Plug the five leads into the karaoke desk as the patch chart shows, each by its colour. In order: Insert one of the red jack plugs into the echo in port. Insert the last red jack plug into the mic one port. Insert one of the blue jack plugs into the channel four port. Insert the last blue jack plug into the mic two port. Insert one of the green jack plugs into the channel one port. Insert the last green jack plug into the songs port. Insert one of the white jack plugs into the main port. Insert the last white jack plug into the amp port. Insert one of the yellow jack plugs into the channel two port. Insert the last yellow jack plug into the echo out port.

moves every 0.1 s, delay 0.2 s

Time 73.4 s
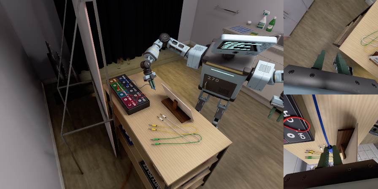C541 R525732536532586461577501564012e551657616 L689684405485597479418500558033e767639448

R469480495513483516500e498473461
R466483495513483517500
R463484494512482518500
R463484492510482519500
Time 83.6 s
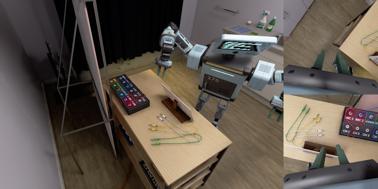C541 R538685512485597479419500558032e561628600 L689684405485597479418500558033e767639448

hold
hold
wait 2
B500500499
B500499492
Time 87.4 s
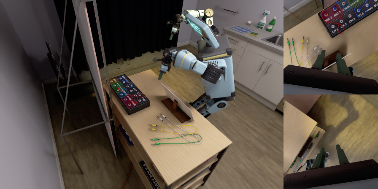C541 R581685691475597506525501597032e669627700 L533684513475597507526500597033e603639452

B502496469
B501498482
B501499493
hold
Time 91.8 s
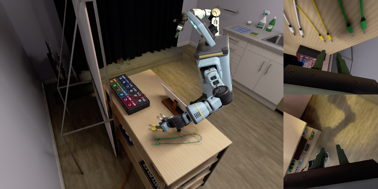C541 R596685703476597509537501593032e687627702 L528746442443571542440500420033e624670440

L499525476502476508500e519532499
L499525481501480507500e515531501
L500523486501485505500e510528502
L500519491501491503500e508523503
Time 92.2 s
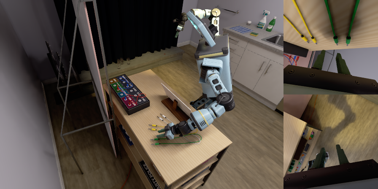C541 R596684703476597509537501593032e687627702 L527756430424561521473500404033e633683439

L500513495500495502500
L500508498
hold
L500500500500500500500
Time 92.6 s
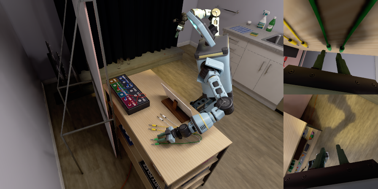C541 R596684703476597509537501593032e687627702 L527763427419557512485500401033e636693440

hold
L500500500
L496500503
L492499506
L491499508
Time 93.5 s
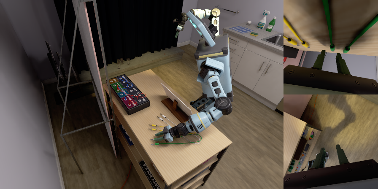C541 R596685703476597509537501593032e687627702 L523763430419557512485500401033e633693440

hold
L500500500500500500503
L500502499500499500500
L501503499500498500500
L500503500500498500500
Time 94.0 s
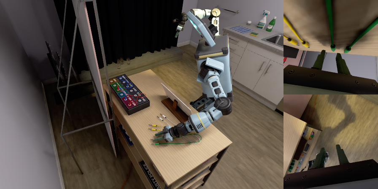C541 R596685703476597509537501593032e687627702 L523763430419557512485500401036e633694440

L500504500500498500500e502505502
L500505500
L500505500
L500505500
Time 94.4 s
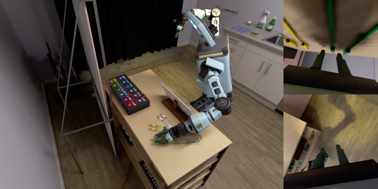C541 R596685703476597509537501593032e687628701 L523765430419558510488500401036e633695440

L500506500
L500506500
L500506501
L500500500
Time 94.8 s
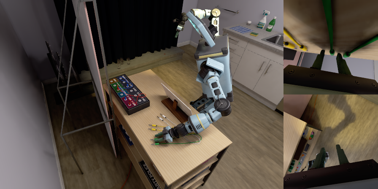C541 R596685703476597509537501593032e687628701 L523767430419558509489500401036e633697440

hold
hold
hold
hold
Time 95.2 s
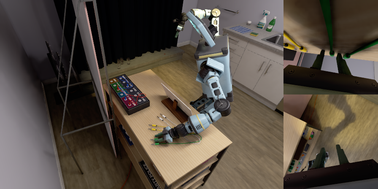C541 R596685703476597509537501593032e687628702 L523768430419557509489500401036e633698440

hold
L500500500500500500464
hold
L501500499
hold
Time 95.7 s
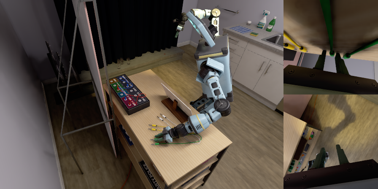C541 R596685703476597509537501593032e687628702 L523768430419558509489500401021e633697440

hold
hold
L499495500500501500500
L499488501500502499500
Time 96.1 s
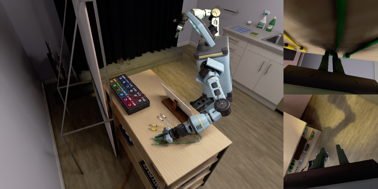C541 R596685703476597509537501593032e687628702 L523768430419557509489500401013e634698440

L499479505500506497500e500482498
L498473510499510494500e496476497
L497470515498515491500
L495471521497519489500
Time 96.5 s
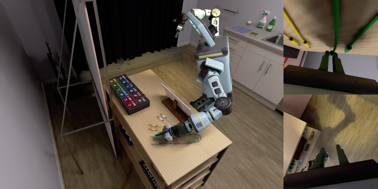C541 R596685703476597509537501593032e687628701 L523761431421560514482500402013e633693440

L494474526496522488500
L493478529495522488500
L493482531494523488500
L493484532492523488500
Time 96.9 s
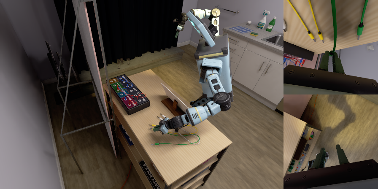C541 R596685703476597509537501593032e687628701 L521749441439573531455500411013e627682439

L493485532491523489500
L493486531491523490500
L493486530490523491500
L493486529489523492500
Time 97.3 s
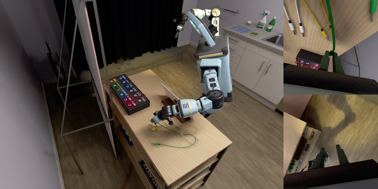C541 R596685703476597509537500593032e687628701 L519743455465586537427499432013e616678440

L493485529488523493500
L493485528488523493500
L493486527488523494500
L492486526487522496500
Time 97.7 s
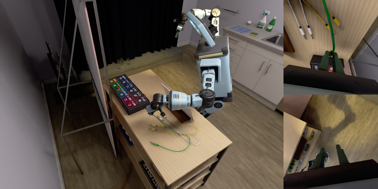C541 R596685703476597509537500593032e687628701 L516736467486595530408499460013e603679443

L491485526486523498500
L491485526487523498500
L491485526487523499500
L490485526486523501500
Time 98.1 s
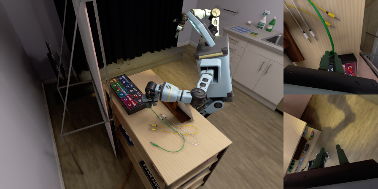C541 R596685703476597509537500593032e687628701 L513730478499599512400499494013e590682449

L489485526486523502500
L488484527487523503500e477496517
L488485527487523504500
L487484528487523506500
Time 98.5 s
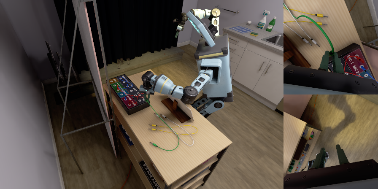C541 R596685703476597509537500593032e687628701 L509723489498600492404500528013e578684456

L487487529488523507500
L487489529489523507500
L487494527490523508500
L487500526491523509500
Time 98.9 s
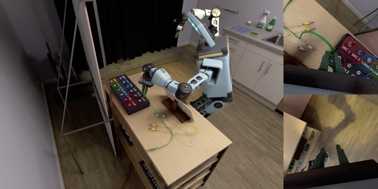C541 R596685703476597509537501593032e687628701 L504717502483596477419500559013e570682463

L489510523492522510500
L490519519493521510500
L493529514494518509500
L496537509496514507500
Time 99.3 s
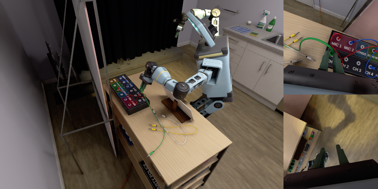C541 R596685703476597509537501593032e687628701 L498719512461588473443500582013e567683467

L498540505498510505500
L500538502499506503500
L500528500
L500517500
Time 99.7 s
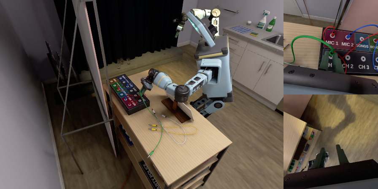C541 R596685703476597509537501593032e687628701 L496734516448582477460500591013e569688465

L500508500
hold
hold
hold
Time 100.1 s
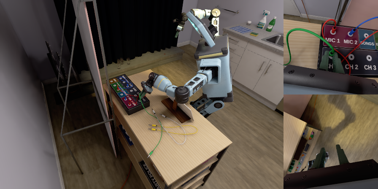C541 R596685703476597509537501593032e687628701 L496741516447582477460500592013e569691465

L499499502
L498498505
L498498507
L498500507
L498501504
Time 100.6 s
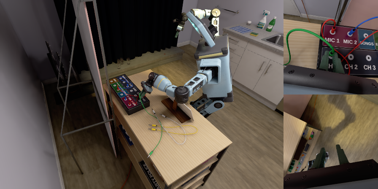C541 R596685703476597509537501593032e687628701 L496741517447582477460500592013e569691465

L499502501
L500502500
hold
hold
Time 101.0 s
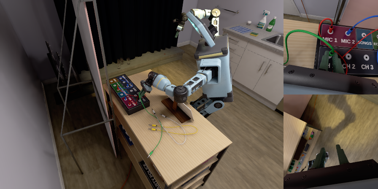C541 R596685703476597509537501593032e687628701 L495741519447582477460500592013e567691467

hold
L500502500
L500503501
L500505501
L500505500
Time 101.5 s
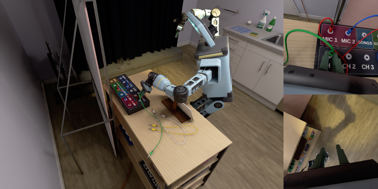C541 R596685703476597509537501593032e687628701 L495741519447582477460500592013e567691467

L501505500
L501505500
L501505500
L500504501
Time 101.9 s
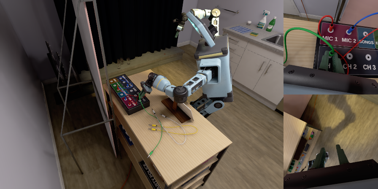C541 R596685703476597509537501593032e687628701 L495743519447582477460500592013e567692467

hold
hold
hold
hold
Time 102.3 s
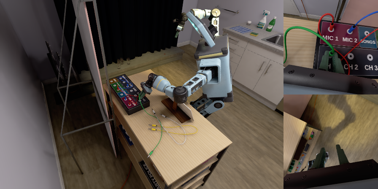C541 R596685703476597509537501593032e687628701 L495745519447582477460500592013e567693467

L501502501
L501504501
L501507501
L501509500
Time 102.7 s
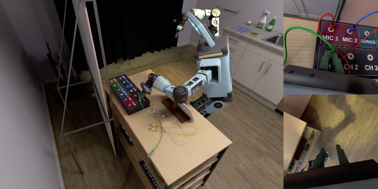C541 R596685703476597509537501593032e687628701 L495745519447582477460500592013e567693467

L501511500
L501511501
L501512501
L501514500
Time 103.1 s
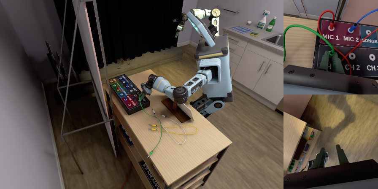C541 R596685703476597509537501593032e687628701 L495747519446581477460500592013e567694467

L501516500
L501515500
L501514500
L501514500
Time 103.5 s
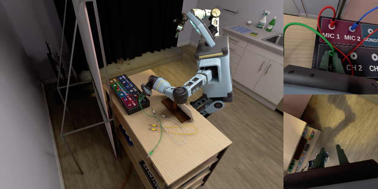C541 R596685703476597509537501593032e687628702 L495750519446581477460500592013e567695467

hold
hold
L501516500e498500502
hold
hold
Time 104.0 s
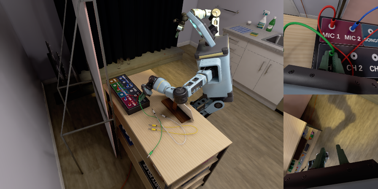C541 R596685703476597509537501593032e687628702 L495750519445580476460499591013e567695468

L500515500
L500510500
L500504500
L500501501
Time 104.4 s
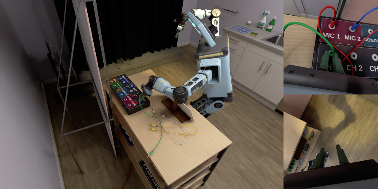C541 R596685703476597509537501593032e687628702 L495750519445580476460499591013e567694468

L500499501
hold
hold
hold
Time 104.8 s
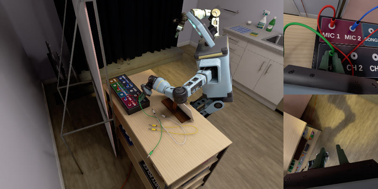C541 R596685703476597509537501593032e687628701 L495750519447582477460500592013e567694468

L500499501501500499520
hold
hold
hold
L501500499
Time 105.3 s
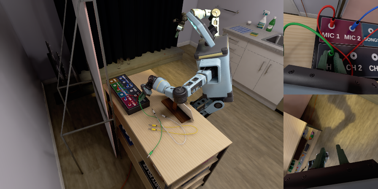C541 R596684703476597509537501593032e687628701 L495750519447582477460500592027e567694468

L503495500
L505488502
L507478504500500499500
L509469505501501497500
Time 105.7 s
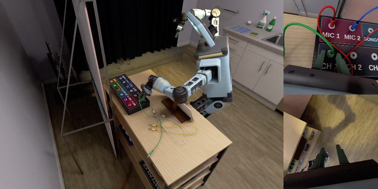C541 R596685703476597509537501593032e687628701 L496749519448582478460500592033e567693467

L510462504503502493500
L509460502504504489500
L508463498505508484500
L507469494506512482500
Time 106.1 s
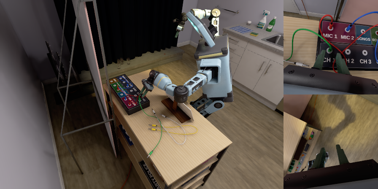C541 R596685703476597509537501593032e687628701 L500736521451585480462500592033e568690466

L506475486505516484500
L506480478503519487500e510489490
L506487469501522490500
L506493462500524494500
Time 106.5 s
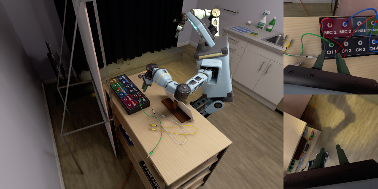C541 R596685703476597509537501593032e687628701 L503722518471596494479500598033e569685464

L507500457500525496500
L507502456499525496500
L507505456498525494500
L508509458497524492500
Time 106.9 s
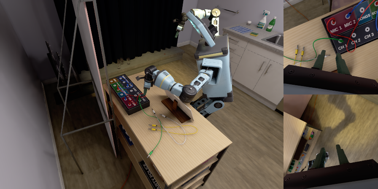C541 R596685703476597509537501593032e687628702 L506719502481598503514500599033e578682457

L508511460495523490500
L508512461493523488500
L508513461491523488500
L508513461490523489500
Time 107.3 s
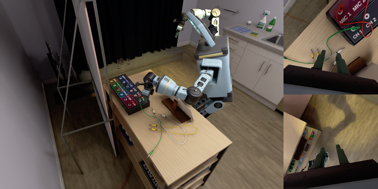C541 R596685703476597509537501593032e687628702 L509722484494600504548499588033e583682453

L507512461490523490500
L506512461490523491500
L506513460489523492500
L505513460488523493500
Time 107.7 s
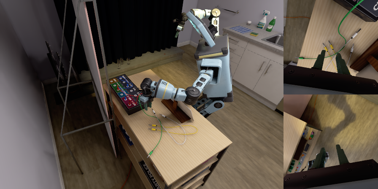C541 R596685703476597509537501593032e687628702 L512727467509599490575499567033e582683454

L505512460487524494500
L505512460487524495500
L504512459487523496500
L503512460487523497500
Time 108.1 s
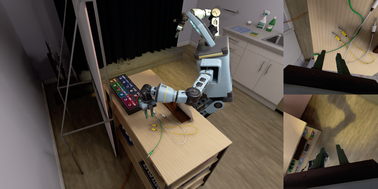C541 R596685703476597509537501593032e687628701 L514733450513594469593500537033e583684452

L503512459486523499500
L502512459486523500500
L502512459487523501500
Re500500500 L502513459487523502500e526496489
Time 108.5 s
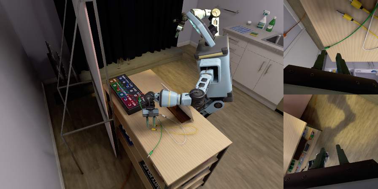C541 R596685703476597509537501593032e687628702 L515739432502585448600500504033e591683448

L502515460487523503500
L501517463488523504500
L501522466489521505500
L500526471490520506500
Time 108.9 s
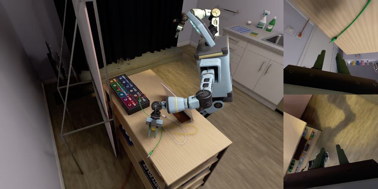C541 R596685703476597509537501593032e687628702 L516744414479573435595500470033e601681444

L500528479492517505500
L501528487495513504500
L500523494497508502500
L500515497499503501500
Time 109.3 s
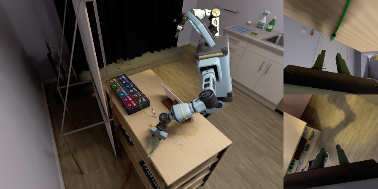C541 R596685703476597509537501593032e687628702 L515755401455560434582499443033e605680442

L500507500500501501500
hold
hold
L500500499
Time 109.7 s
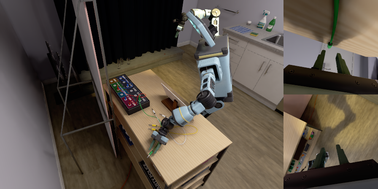C541 R596685703476597509537501593032e687628702 L515762399448557436578500437033e603682443

hold
hold
L497500500
L494500500
L493501500
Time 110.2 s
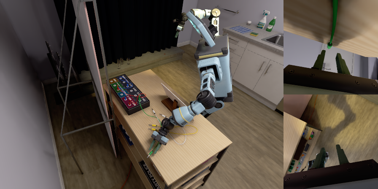C541 R596685703476597509537501593032e687628701 L515762399448557436578500437033e603682443

L494501500
L496501500
hold
hold
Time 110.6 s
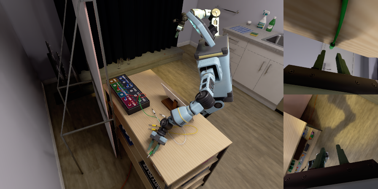C541 R596685703476597509537501593032e687628701 L513762399448557436578500437033e601683444

hold
L501502500500499500500
L501503501
L501504501500498500500
L502504501
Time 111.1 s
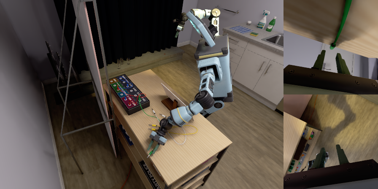C541 R596685703476597509537501593032e687628701 L513763399449557435578500438033e601683444

L501505500
L500506500
L500506500
L500505500
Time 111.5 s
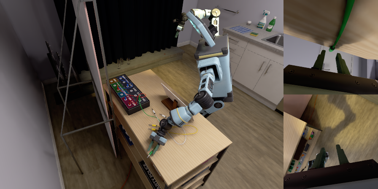C541 R596685703476597509537501593032e687628701 L513765400450557435579500439033e600684444

L500505500
L500505500
L500506500
L500506500
